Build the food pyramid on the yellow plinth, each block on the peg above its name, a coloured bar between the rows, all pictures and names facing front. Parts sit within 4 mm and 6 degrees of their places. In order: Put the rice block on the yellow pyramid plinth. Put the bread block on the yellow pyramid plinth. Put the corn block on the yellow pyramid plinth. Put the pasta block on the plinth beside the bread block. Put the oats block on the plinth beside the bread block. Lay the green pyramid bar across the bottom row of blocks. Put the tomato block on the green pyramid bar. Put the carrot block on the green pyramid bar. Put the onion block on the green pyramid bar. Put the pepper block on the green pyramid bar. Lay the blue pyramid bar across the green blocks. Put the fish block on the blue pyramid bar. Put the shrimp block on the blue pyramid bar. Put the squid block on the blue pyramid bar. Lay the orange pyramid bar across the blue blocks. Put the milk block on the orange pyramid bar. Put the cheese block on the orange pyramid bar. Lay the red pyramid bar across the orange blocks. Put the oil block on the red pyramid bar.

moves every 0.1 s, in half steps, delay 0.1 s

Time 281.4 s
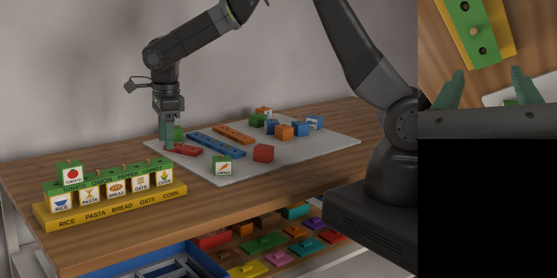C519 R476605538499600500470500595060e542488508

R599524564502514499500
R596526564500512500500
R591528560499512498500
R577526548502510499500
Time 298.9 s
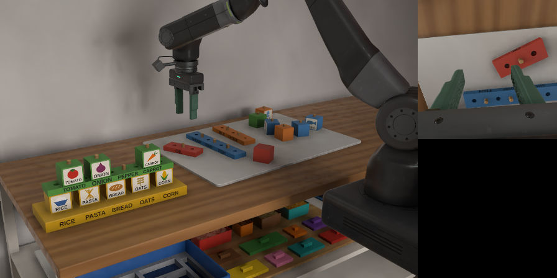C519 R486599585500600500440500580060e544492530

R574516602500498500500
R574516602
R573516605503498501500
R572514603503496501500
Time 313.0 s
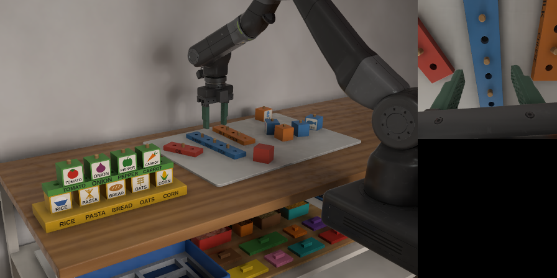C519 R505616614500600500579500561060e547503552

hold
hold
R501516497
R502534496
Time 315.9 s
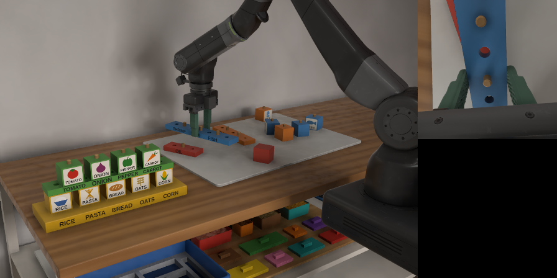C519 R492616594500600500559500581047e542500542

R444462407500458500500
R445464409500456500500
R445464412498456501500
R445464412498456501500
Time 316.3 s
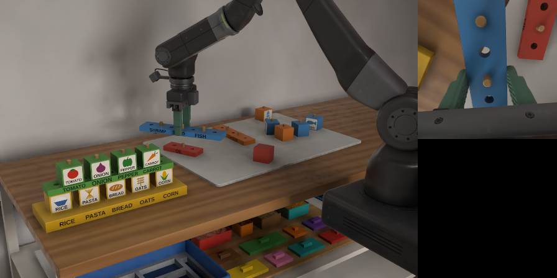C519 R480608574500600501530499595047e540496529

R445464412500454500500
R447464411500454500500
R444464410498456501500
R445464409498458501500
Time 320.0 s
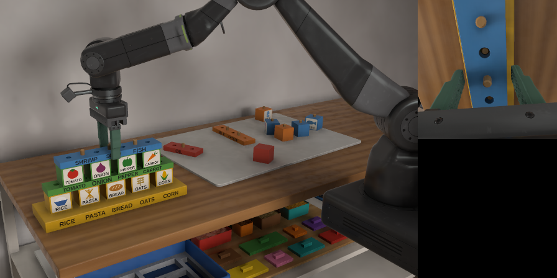C519 R441603515500600500445500583060e524504497

R520444516500502500500
R547442543500508500500
R575458571500512500500
R589478585500516500500
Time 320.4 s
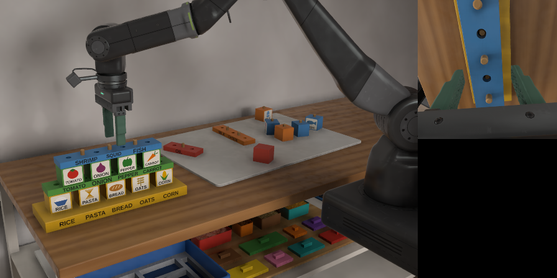C519 R446594519500600500447500585060e530498499

R593494587500518500500
R593504587500518500500
R593510587502520499500
R593512587502520499500
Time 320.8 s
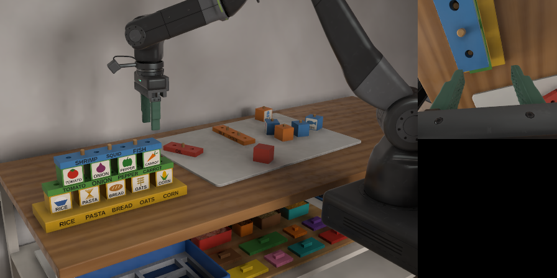C519 R466592539499600499458500591060e542488508

R592512586500520500500
R590512587500522500500
R593514587502522499500
R593514587502522499500
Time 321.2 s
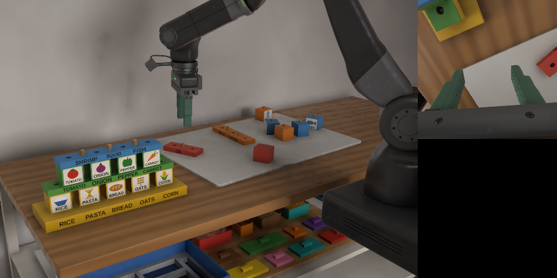C519 R486595558499600499473500596060e551484517

R592514586500524500500
R592512586500524500500
R593512587502522499500
R593512587502522499500
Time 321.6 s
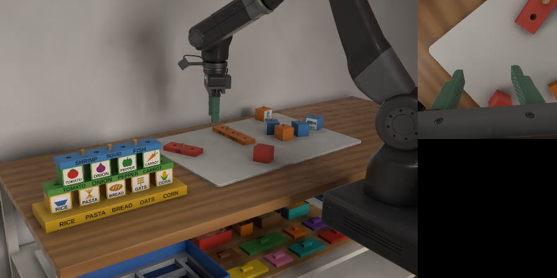C519 R506599578499600499491501600060e558482527

R592514586502524499500
R592514586502524499500
R592514586500524500500
R590514587500524500500
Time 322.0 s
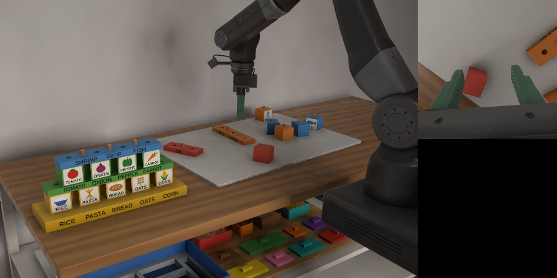C519 R526602597499600500509500600060e565483538

R590514587502522499500
R590512587502522499500
R590512587502522499500
R592514586502522499500
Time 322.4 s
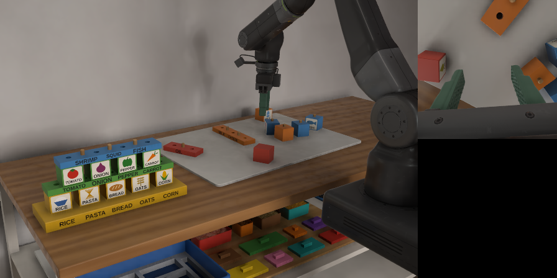C519 R546605617499600500526500596060e571487550

R591514584500522500500
R589514585500520500500
R590514587502520499500
R590514587502520499500
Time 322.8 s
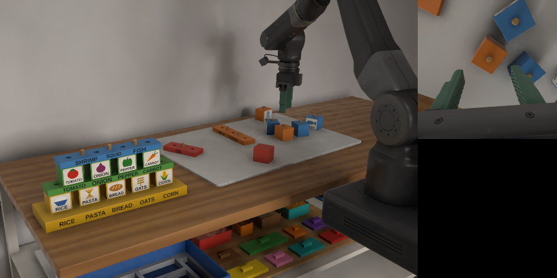C519 R566609636499600500542501591060e579494564

R588514584502518499500
R586516580502516499500
R580518575502514499500
R560522556500510500500
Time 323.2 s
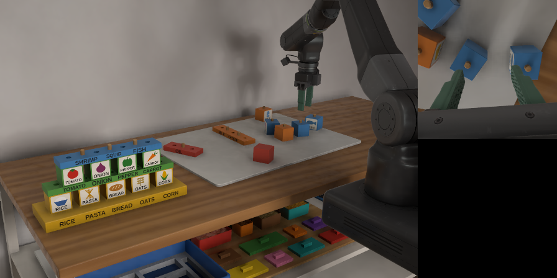C519 R586612655500600500554500584060e588504577

R540520536
R519510519
R505502504502500499500
hold
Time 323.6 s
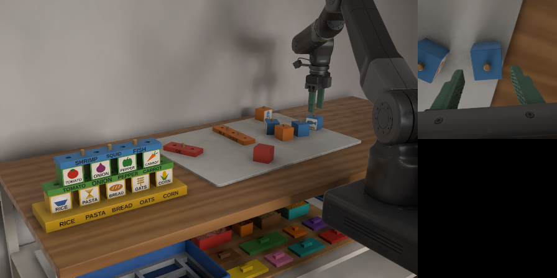C519 R596616665499600500558501582060e593512584

hold
hold
hold
R497498495
R495496496
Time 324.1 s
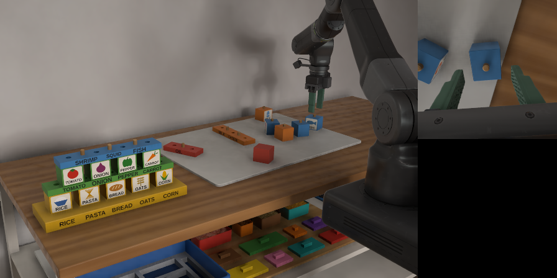C519 R596617665500600500558500581060e593512584

hold
R498498497
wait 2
R501514497
R501530497
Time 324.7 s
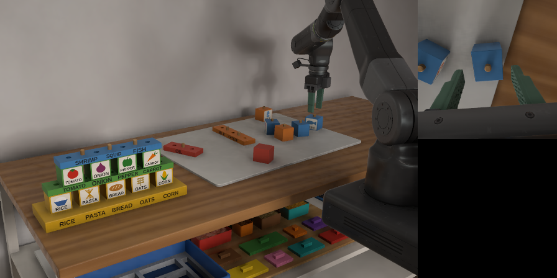C519 R595617665500600500558500581060e593512584

R501540497
R501542497
R501536497
R499524498
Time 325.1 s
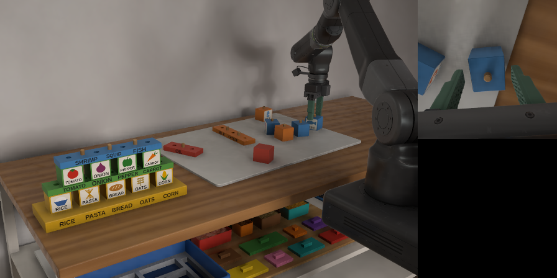C519 R596625665500600500558500581060e592516586

R499512496
hold
hold
R499496498
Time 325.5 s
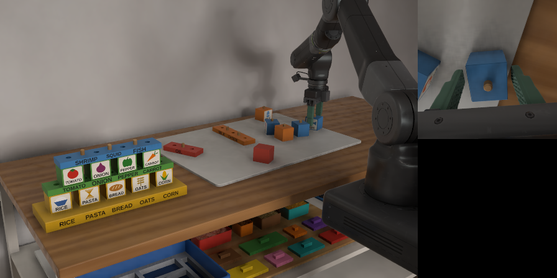C519 R596629665500600500558500581060e592518587

R499498498500502500460
R499498498500502500460
R501498497500500500460
hold
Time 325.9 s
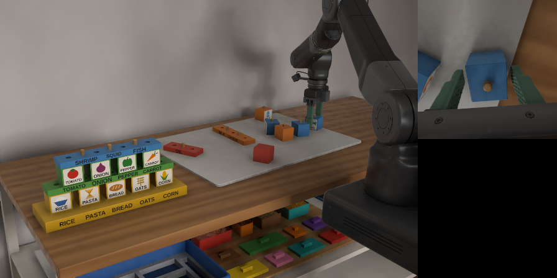C519 R595629665500600500559500581057e592518588

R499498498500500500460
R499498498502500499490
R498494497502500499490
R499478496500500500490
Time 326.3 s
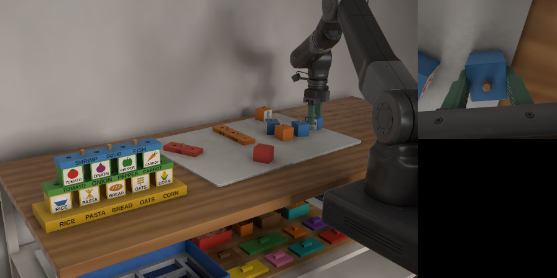C519 R596629665500600500559500581043e592518588

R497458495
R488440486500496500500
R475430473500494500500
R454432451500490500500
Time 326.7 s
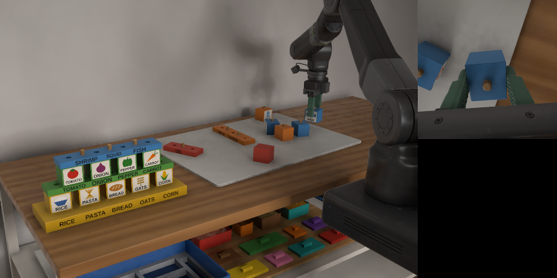C519 R594619663500600500557500582044e592513584

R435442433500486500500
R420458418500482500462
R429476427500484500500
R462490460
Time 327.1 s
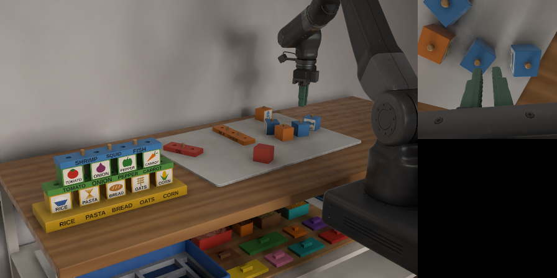C519 R579608648500600501547499588001e586499572

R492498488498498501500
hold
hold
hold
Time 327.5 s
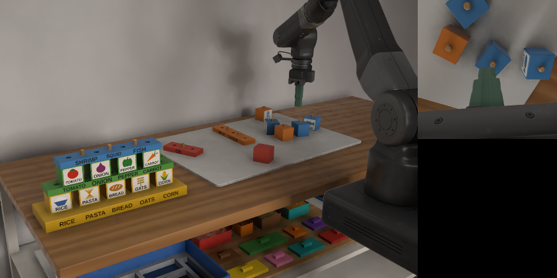C519 R576608645500600500546500589000e584497569

R519506519500502500540
R542514542500506500540
R560522563500512500540
R569526569502514499540
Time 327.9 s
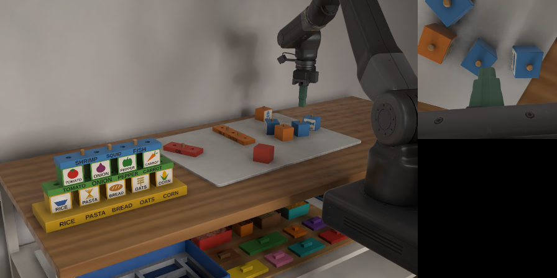C519 R582610652500600500549500587000e586500572

R556530557502510499540
R536528534500504500535
R516516513
R504504502
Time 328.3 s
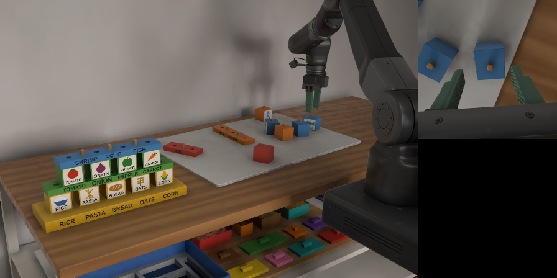C519 R593616663500600499554501584060e591510582

hold
hold
R499514498502502499500
R499530498
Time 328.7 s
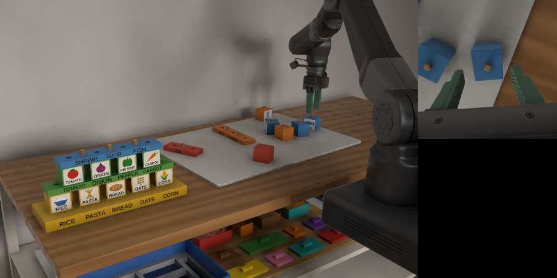C519 R593617663500600500554500584060e592511583

R499540498
R499542498
R501536497
R499524496
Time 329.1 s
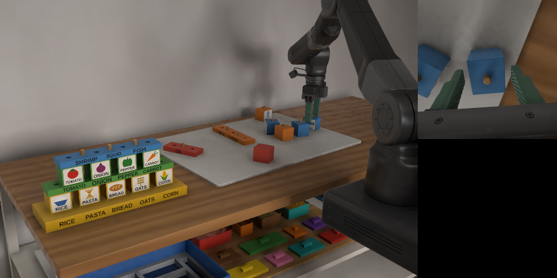C519 R593626663500600500554500584060e591515585

R499510496
hold
R499498498
hold
R499498498500500500460
